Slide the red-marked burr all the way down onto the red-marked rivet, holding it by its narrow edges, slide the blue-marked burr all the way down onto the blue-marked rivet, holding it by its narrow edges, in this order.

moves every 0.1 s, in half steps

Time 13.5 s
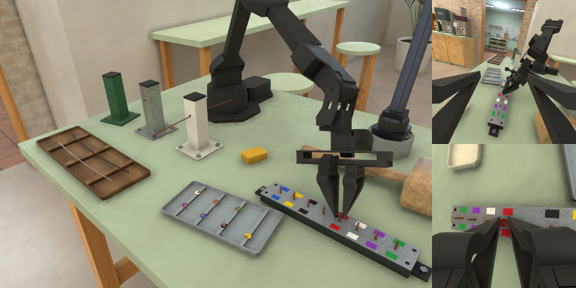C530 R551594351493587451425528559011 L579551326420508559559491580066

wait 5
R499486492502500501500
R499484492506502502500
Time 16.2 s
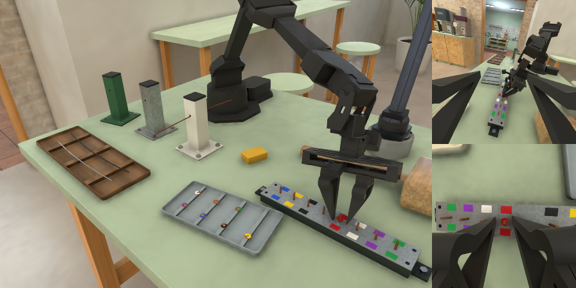C530 R552596351488594468424512563022 L579551326420508559559491580066

R501468493496502499500
R502470494499500504500
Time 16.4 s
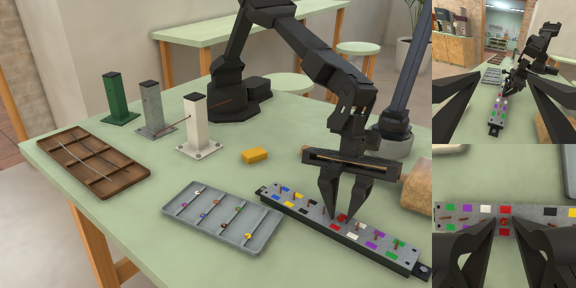C530 R551596352487594469424511564023 L579551326420508559559491580066

R505472494503500510500
R508476493507500513500
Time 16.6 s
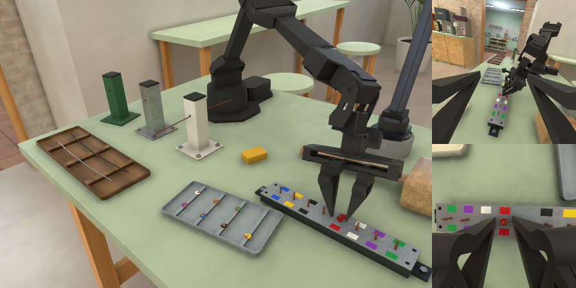C530 R551595352485594470424508564023 L579551326420508559559491580066

R508482496510500516500
R507484495507500513500
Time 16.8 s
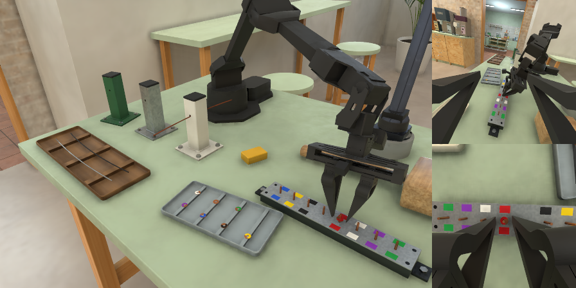C530 R552595352480595475424501565023 L579551326420508559559491580066

R505486494504498511500
R505486491499498504500
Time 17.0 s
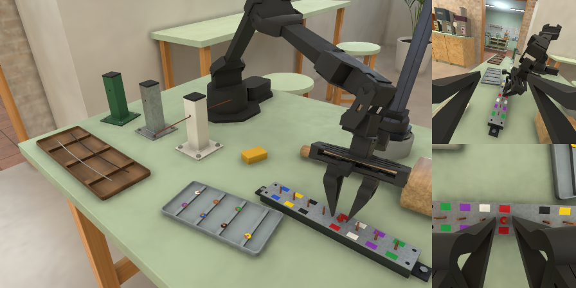C530 R552595352477595477424498565023 L579551326420508559559491580066

R506486489496498502500
R507484488
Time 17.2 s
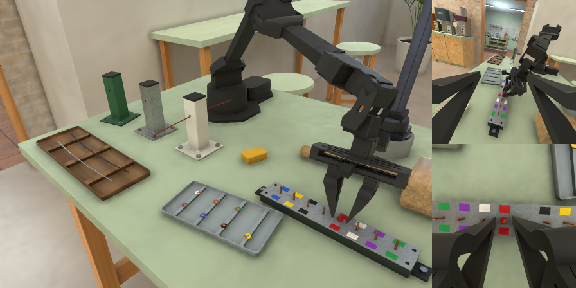C530 R551596352477594477423497564023 L579551326420508559559491580066

hold
hold
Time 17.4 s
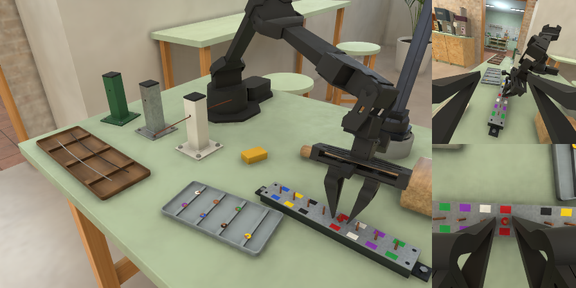C530 R552596352477594477423497564023 L579551326420508559559491580066

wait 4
R504482495
R501484498497500500477
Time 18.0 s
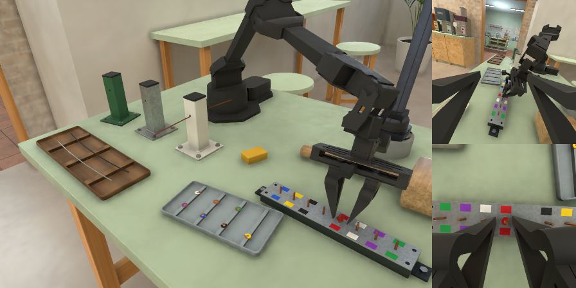C530 R552596352477594476423497564022 L579551326420508559559491580066

hold
hold
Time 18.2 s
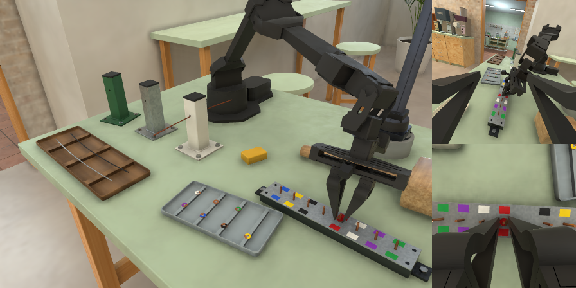C530 R551596352476594477424496564011 L579551326420508559559491580066

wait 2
R507486495
R507488495
R508490493
R508492493
R508492493
